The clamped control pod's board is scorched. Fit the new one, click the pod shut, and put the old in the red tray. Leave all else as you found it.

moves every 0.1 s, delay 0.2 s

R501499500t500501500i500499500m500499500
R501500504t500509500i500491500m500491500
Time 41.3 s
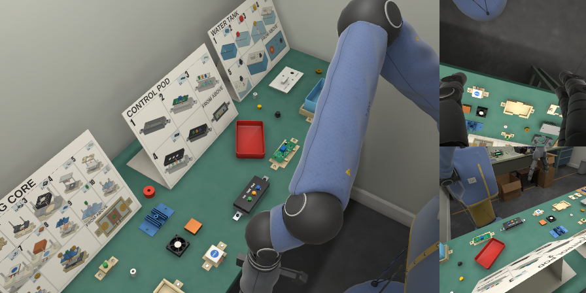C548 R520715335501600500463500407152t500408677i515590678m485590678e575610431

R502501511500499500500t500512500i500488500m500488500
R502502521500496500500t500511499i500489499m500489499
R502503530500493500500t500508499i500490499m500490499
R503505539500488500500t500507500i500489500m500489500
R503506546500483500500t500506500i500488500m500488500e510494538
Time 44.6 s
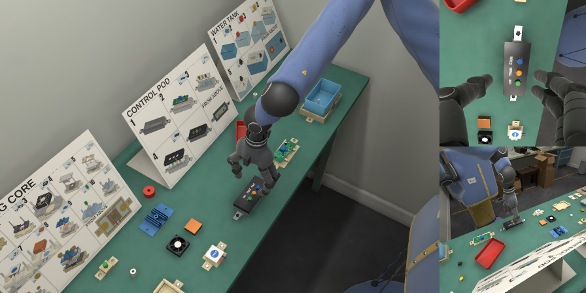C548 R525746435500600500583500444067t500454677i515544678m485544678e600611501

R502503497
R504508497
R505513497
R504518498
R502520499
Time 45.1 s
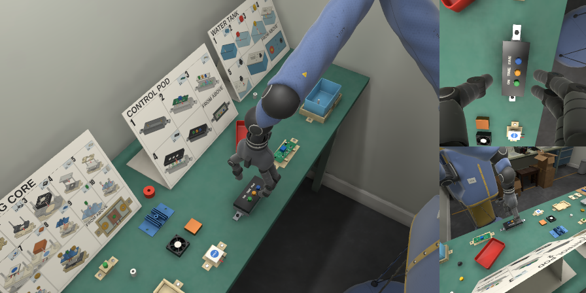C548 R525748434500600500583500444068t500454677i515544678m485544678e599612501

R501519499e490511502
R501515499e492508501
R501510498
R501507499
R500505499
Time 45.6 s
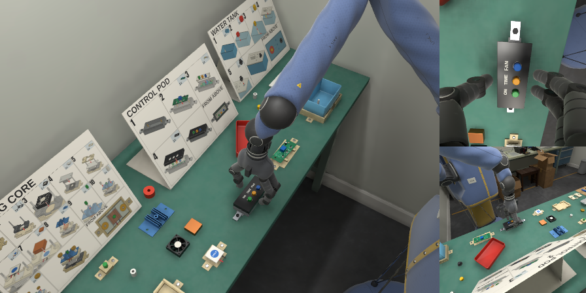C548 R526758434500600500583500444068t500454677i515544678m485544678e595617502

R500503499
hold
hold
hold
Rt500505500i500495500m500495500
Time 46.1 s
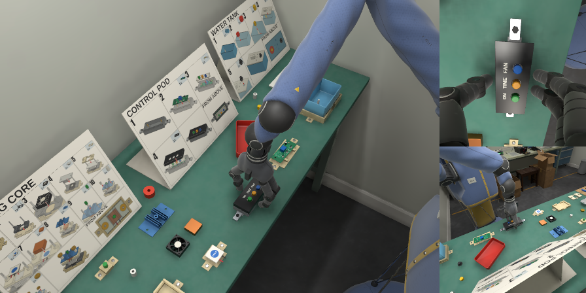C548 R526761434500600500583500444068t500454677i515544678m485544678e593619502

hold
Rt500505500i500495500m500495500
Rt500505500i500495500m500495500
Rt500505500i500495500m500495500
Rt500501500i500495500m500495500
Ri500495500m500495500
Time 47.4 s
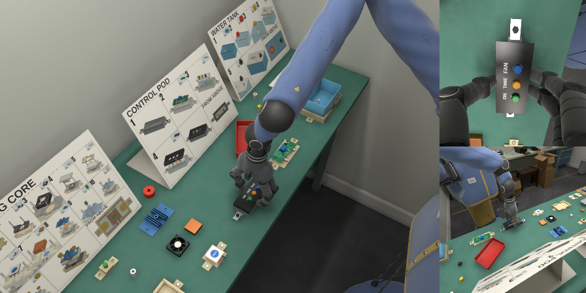C548 R526761434500600500583500444050t500463676i515535678m485535678e593619502

R501491498
R500489498
R500486499
R501483499
R496483502e507493499
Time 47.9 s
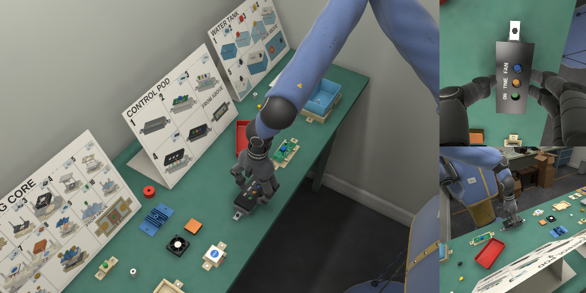C548 R526757434500600500583500444049t500463676i515535678m485535678e595617502

R486485509e503495498
R475490516e497501498
R465495523e492506498
R462503526e487513500
R463509525e482526509
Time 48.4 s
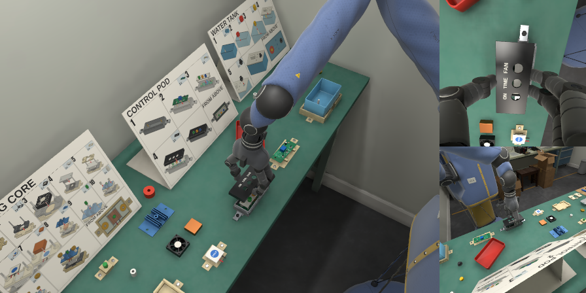C548 R520750438500600500583500444049t500463676i515535678m485535678e598614502

R473517518e482530511
R487523509e485524507
R497523501e489517503
R500518498e492513502
R501513499e494510502
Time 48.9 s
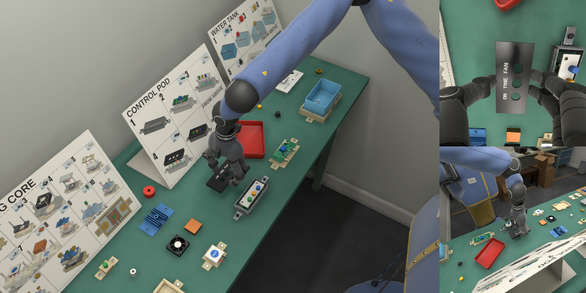C548 R504757449501600499583499444049t500463676i515535678m485535678e590624504

R500507499
R501504499
hold
hold
hold
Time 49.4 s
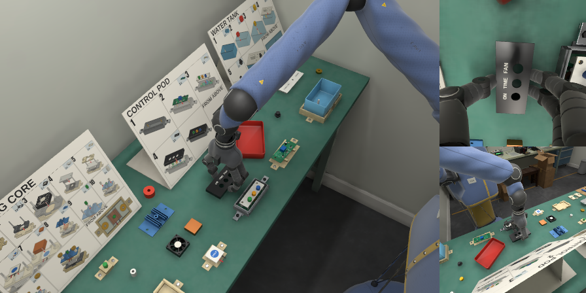C548 R504764449500600500583500444049t500463676i515535678m485535678e587628505

R500499499t500517496i500487497m500486497
Rt500499500i500499500m500499500
Rt500499500i500501500m500501500
R501498499t500498500i500503500m500503500
R501497499t500498500i500504500m500504500
Rt500494500i500507500m500507500
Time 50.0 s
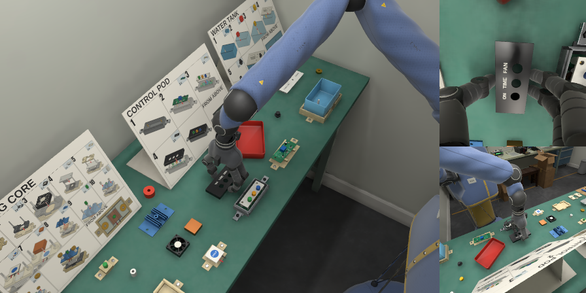C548 R504764449500600500583500444054t500460677i515536678m485537678e587628505

R500495498
R500492498i500504500m500504500
R501487499t500499500
R501485499
R501489499
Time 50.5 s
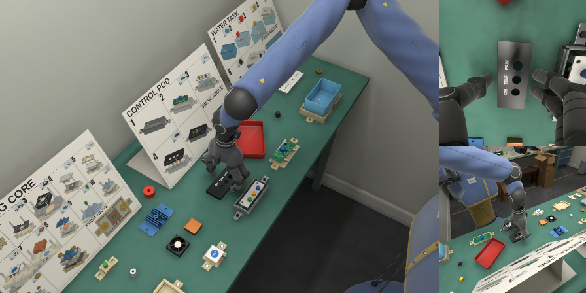C548 R504762449500600500583500444066t500455677i515543678m485543678e588627504

hold
hold
hold
R500491499t500508500i500492500m500492500
R501483498t500512500i500488500m500488500
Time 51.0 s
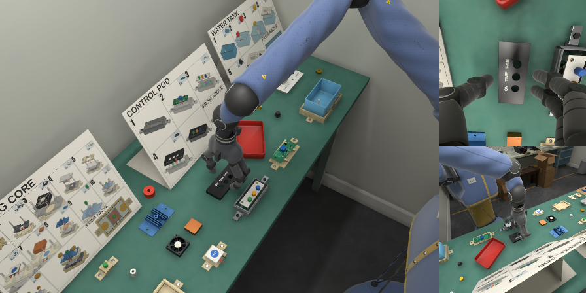C548 R504759449500600500583500444066t500455677i515543678m485544678e589625504

R507480494t500512500i500488500m500488500
R515482489t500512500i500488500m500488500e509489500
R526488482t500501500i500499500m500499500e510490501
R534494476t500509497i500493498m500493498e509493503
R536498474t500504500i500496500m500496500e507496504
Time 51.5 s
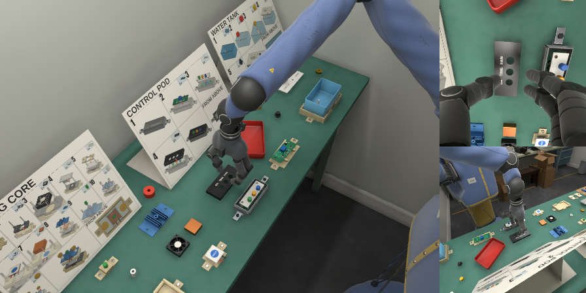C548 R508751446500600500583500444037t500470677i515529678m485529678e593621504

R534500475e505498504
R528505480t500502502i500497501m500497501e501502504
R519509486t500506499i500495499m500495499e498505503
R509512493t500518493i500486495m500486495e495508503
R504513497t500501500i500499500m500499500e494510503
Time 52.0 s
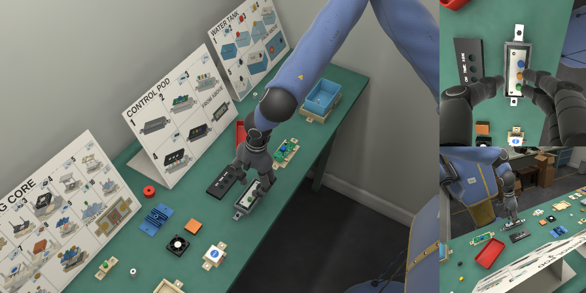C548 R525752435499600501583501444027t500475677i515525678m485525678e597618505

R501509499t500495502e495508503
R500505499e497505503
R500502499
hold
hold
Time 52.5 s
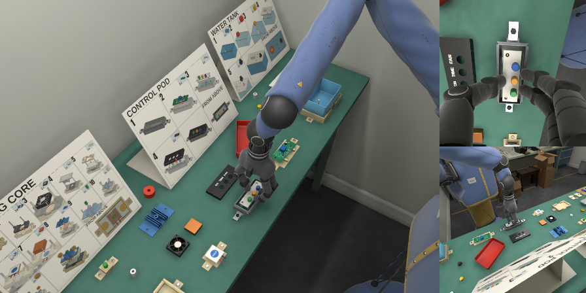C548 R527757434500600500583500444023t500477677i515522678m485522678e594621506

hold
Rt500505500i500495500m500495500
hold
Rt500505500m500495500
Rt500505500i500495500m500495500
Rt500505500i500495500m500495500
Rt500505500i500495500m500495500
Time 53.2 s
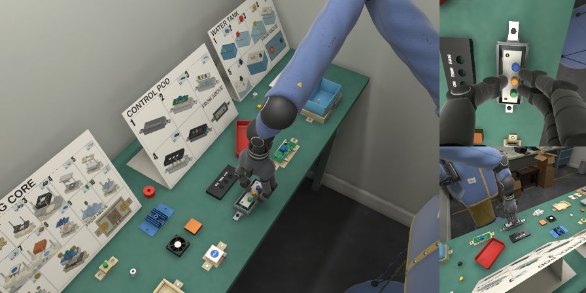C548 R527758434500600500583500444014t500481677i515518678m485518678e594621506

Rt500501500i500499500m500498500
Rt500504498i500498499m500498499
Rt500508496i500495498m500495498
Rt500511495i500493497m500493497
R501498498
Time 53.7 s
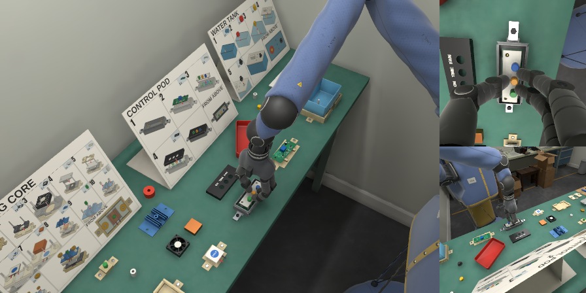C548 R527758434500600500583500444009t500483677i515515678m485514678e594621506

R501496498
R501493499
R501491499
R500490499
R500489499
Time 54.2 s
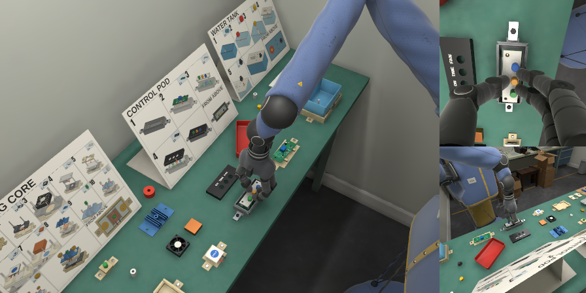C548 R527756434500600500583500444009t500483677i515515678m485514678e595620506

R501487499
R501486498
R496487495
R488489489e494496489
R480493481e485498481
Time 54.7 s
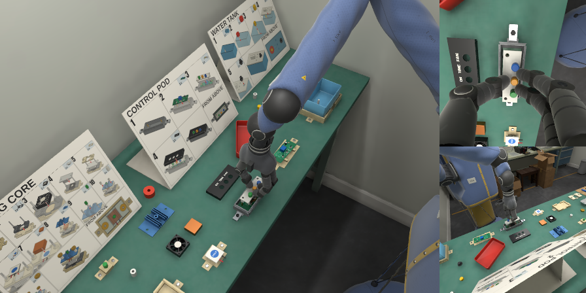C548 R527751434500600500583500444009t500484677i515515678m485514678e597618506

R473496474e478502475
R468498470e474505471
R465499468e473507468
R466501470e474509469
R471507473e475512473
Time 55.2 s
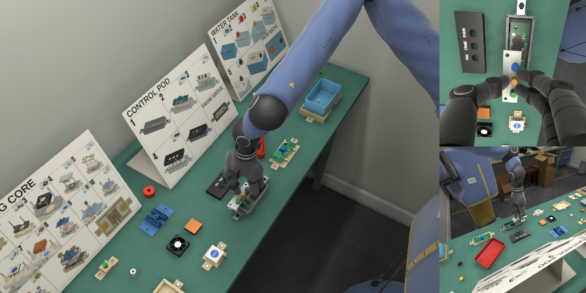C548 R515748424501600500583500444009t500484677i515515678m485514678e589617494

R479514480e479514481
R488519488e484515491
R496519495e489514499
R500517499e492513503
R501513500e494510503
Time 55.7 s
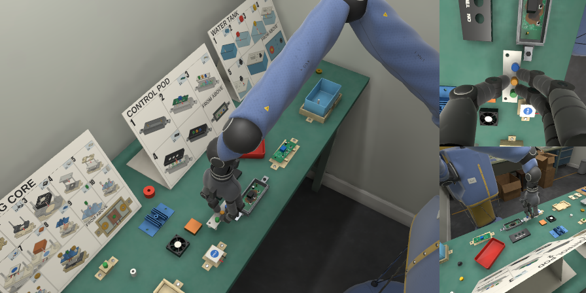C548 R502754412501600500583499444009t500484677i515515678m485514678e577622481

R501508499
R501504498
hold
R500499499
hold
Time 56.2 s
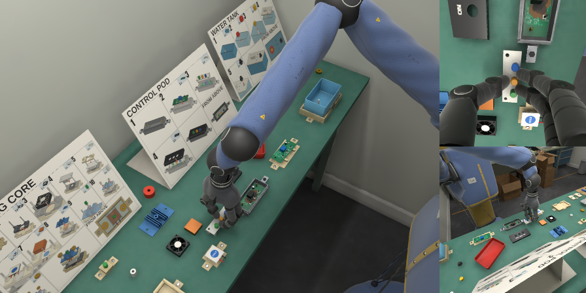C548 R501760411500600500583500444009t500484677i515515678m485514678e574626481

hold
Rt500496499i500503499m500503499
Ri500507502
Ri500508503
Rt500494500i500508502m500505500
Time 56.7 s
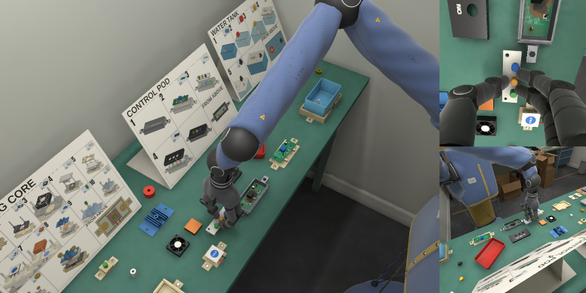C548 R501760412500600500583500444010t500483676i515515677m485515677e574626481

Rt500497501i500508502m500505501
Ri500508502
Ri500508502m500503501
Rt500501500i500507501
Ri500506500
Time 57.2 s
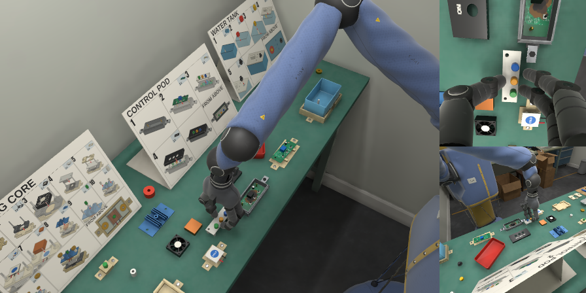C548 R501760412500600500583500444025t500477677i515528681m485521678e574626481

Ri500506500
Ri500506500
Ri500506500
R501498499i500506500
R501495499i500506500
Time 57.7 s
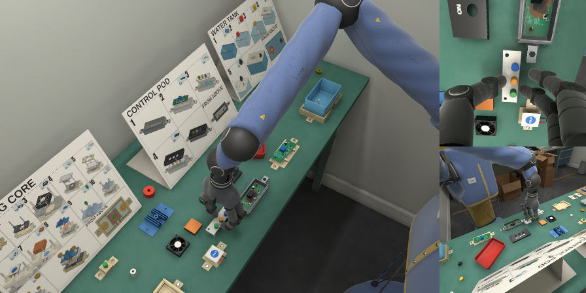C548 R501760412500600500583500444030t500478677i515538682m485522678e574626481

R501491499i500506500
R500486499i500506500
R501483500500499500500i500506500
R507485505500491500500i500505499
R513489511500482500500i500505499
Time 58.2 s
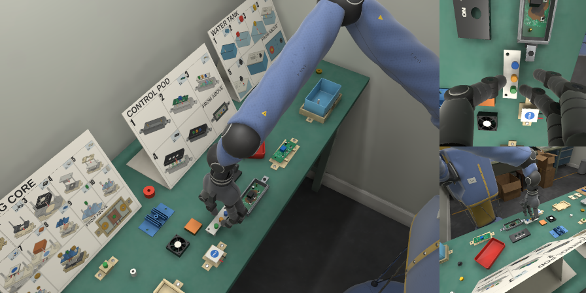C548 R501756412500600500583500444034t500478677i515546682m485522678e576625482

R515494514500473500500i500505499e515486507
R514497514500467500500i500506499e514485504
R514498513501465500500i500506499e513486503
R515499513501464500500i500506499e512488504
R514499513500464500500i500506499e513489504
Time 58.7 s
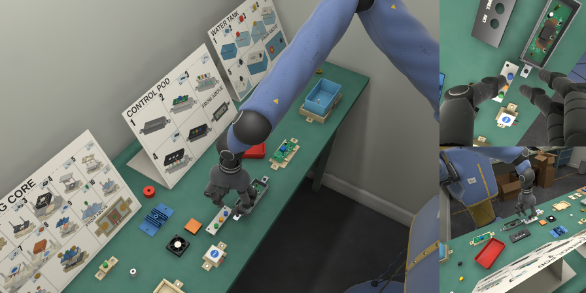C548 R508753419500600500600500491038t500478677i515554680m485522678e584615485

R514499514500464499500i500506499e513489504
R514498514501464499500i500506499e512491505
R515499513501464500500i500506499e509501516
R515499513500465500500i500505499e509502518
R515500514500465500500e508504519
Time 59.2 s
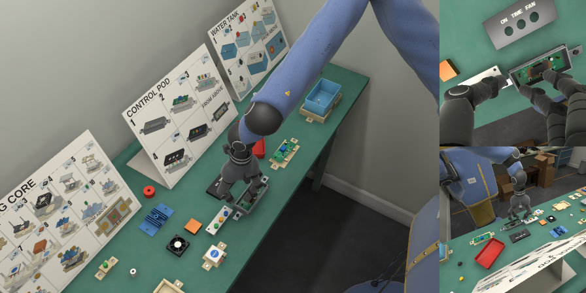C548 R515752426500600500587500550042t500478677i515562679m485522678e591610487

R514500513501464500500e507506519
R514504512501466499500e506506516
R510507510500476499500e502510515
R507509506500487500500e497517518
R504507503500495500500e496515513
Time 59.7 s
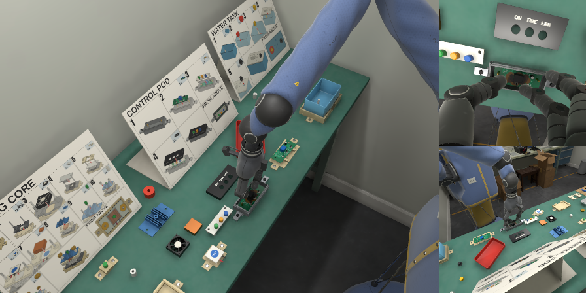C548 R522754434500600500540500592044t500478677i515566678m485522678e596612496

Re497507504
hold
hold
R500502499
R500507499
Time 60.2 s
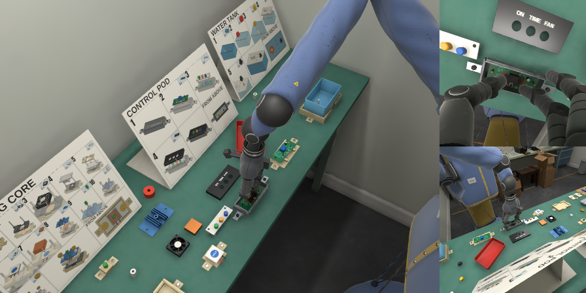C548 R524756435500600500533500594044t500478677i515566678m485522678e595616501

R500509499
R500508499
R500506499
R501504499
hold
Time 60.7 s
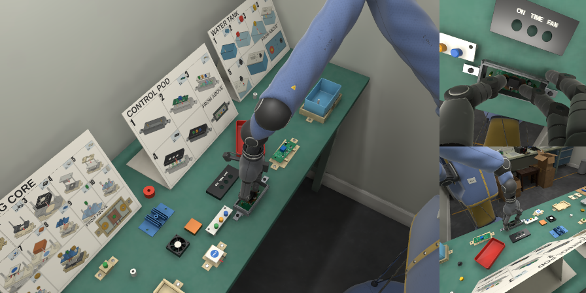C548 R523761435500600500533500594044t500478677i515566678m485522678e594618501

hold
Rm500501500
Rm500502500
Rt500506500m500499500
Rm500497501
hold
Rt500503500m500496501
Rt500505499m500495500
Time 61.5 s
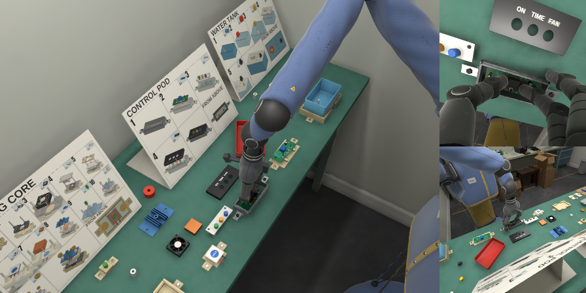C548 R523761435500600500533500594040t500482677i515566678m485522678e593619502

Rt500506498m500494499
Rt500507497m500492497
Rt500508497
Rt500509496
Rm500492497
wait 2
R500497499501499500500
R500494499501498500500
R500491499500498500500
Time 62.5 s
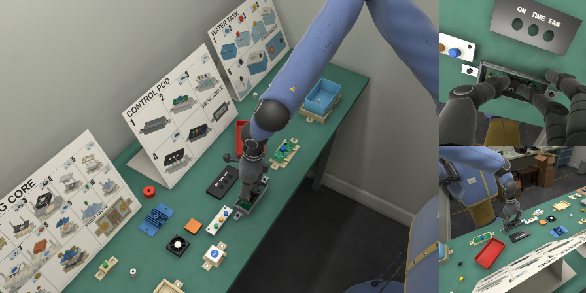C548 R523761435500600500533500594036t500484677i515566678m485519679e593619501

R501490499
R501488499
R501487499
R500486499
R500488498
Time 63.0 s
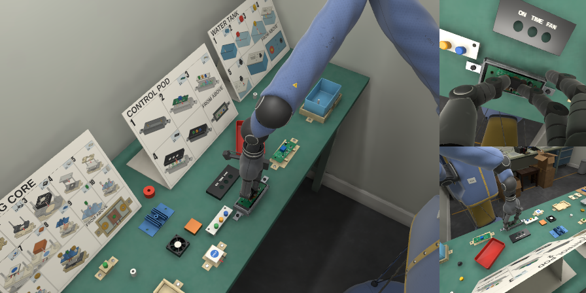C548 R523756435500600500531500595035t500485676i515566678m485520679e595616501

R501492498
R501497499
hold
hold
R501495506
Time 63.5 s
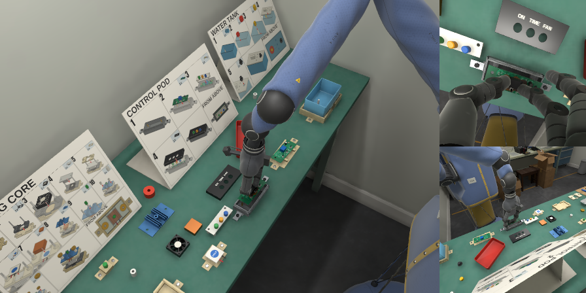C548 R523753435500600500531500595035t500485676i515566678m485520679e597614501

R502492514500498500500
R503492525500494500500
R503496535500490500500e514511528
R503498544500487500500e517517536
R504500550501485500500e519522540
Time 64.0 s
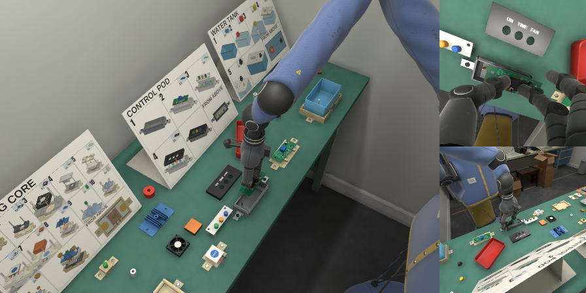C548 R524751443501600500525500597035t500485676i515566678m485520679e600613504

R505499552501484500500e521520537
R505498552501484500500e522523538
R504498552501484500500e522518531
R504499551501484500500e520518528
R504500545501486500500e517520526
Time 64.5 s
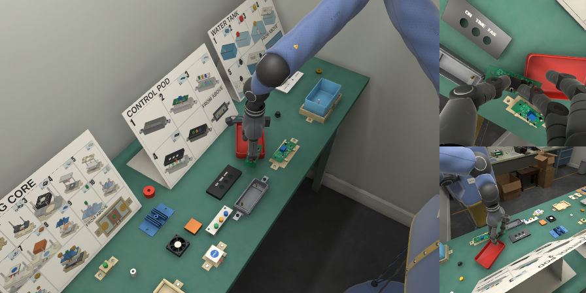C548 R526751474500600499494501600035t500485676i515566678m485520679e614625528

R503501537501489500500e514516520
R502505525501494500500
R501507515501498500500
R501505506
R501501501501500500500
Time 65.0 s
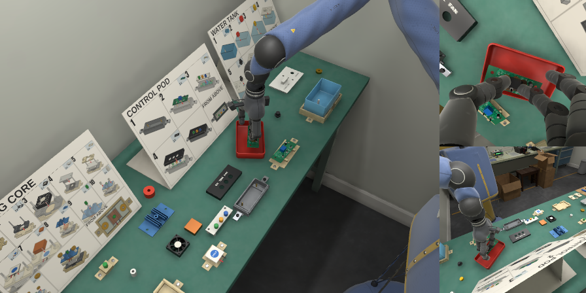C548 R527753492500600499477501597035t500485676i515566678m485520679e621632537

hold
R500498498501500500500
R500499499
R500503499
R500508498
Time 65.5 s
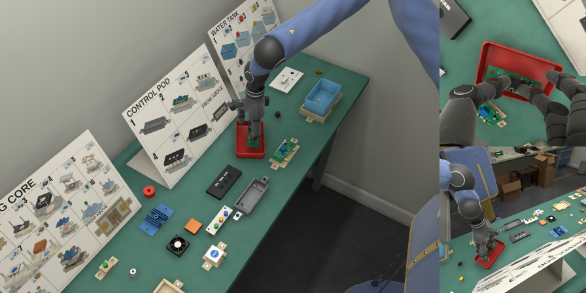C548 R527754492500600500477500597035t500485676i515566678m485520679e621632537

R500512498
R500513498
R500511499
R500509499
R501506499
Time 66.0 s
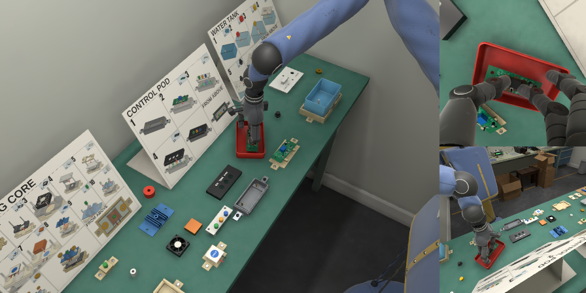C548 R527760492500600500477500597035t500485676i515566678m485520679e619635538

R501504498
hold
Rt500499501m500496499
Rt500498502
Rt500497502
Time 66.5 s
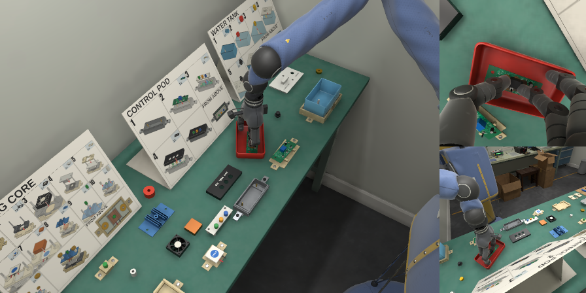C548 R527763492500600501477500597036t500484677i515566678m485519679e618636538

Rt500494501m500501500
Rt500497499m500503500
Rt500496499m500503499
Rt500496499m500503500
Rt500496499m500504501
Rt500496499
Rt500498500
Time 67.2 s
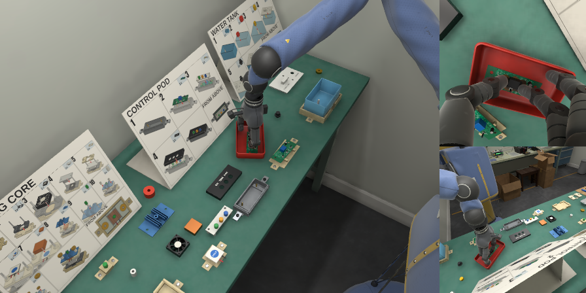C548 R527763492500600500477500597043t500479676i515566678m485521678e618637538

Rt500500501
Rt500502501m500501501
Rm500499501
Rm500498501
Rm500498501
Rm500498500
hold
R501498499m500500499
R501494499m500501499
R500489499m500502499
